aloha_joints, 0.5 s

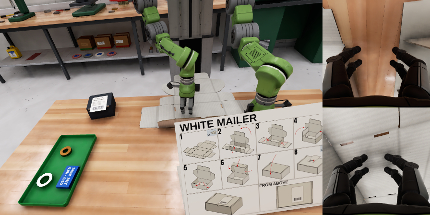R joints -25 -32 63 62 143 113 -1, 384 -59 27, 0 0 -100, -98 20 0, 38, tips 18 -27 146, 18 27 146, -18 28 147, -18 -28 146. L joints -2 17 24 55 140 118 -38, 574 178 50, 0 0 -100, 100 -1 0, 72, tips 18 44 147, 18 -44 146, -18 -44 146, -18 44 146. Torso joints 784. Base. Camera 1064 -114 601, -77 -8 -63, -2 99 -10
[-0.040, 0.293, 0.417, 0.968, 2.446, 2.063, -0.664, 0.57, 0.018, 0.044, 0.147, 0.018, -0.044, 0.146, -0.018, -0.044, 0.146, -0.018, 0.044, 0.146, -0.428, -0.564, 1.099, 1.078, 2.496, 1.972, -0.022, 0.30, 0.018, -0.027, 0.146, 0.018, 0.027, 0.146, -0.018, 0.028, 0.147, -0.018, -0.028, 0.146, 0.784, 0.000, 0.000, 0.000]

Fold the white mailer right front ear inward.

[-0.039, 0.289, 0.413, 0.974, 2.450, 2.052, -0.641, 0.57, 0.018, 0.044, 0.147, 0.018, -0.044, 0.146, -0.018, -0.045, 0.146, -0.018, 0.044, 0.146, -0.391, -0.413, 1.036, 0.944, 2.525, 1.906, -0.225, 0.30, 0.018, -0.027, 0.146, 0.018, 0.027, 0.146, -0.018, 0.028, 0.146, -0.018, -0.028, 0.147, 0.784, 0.000, 0.000, 0.000]
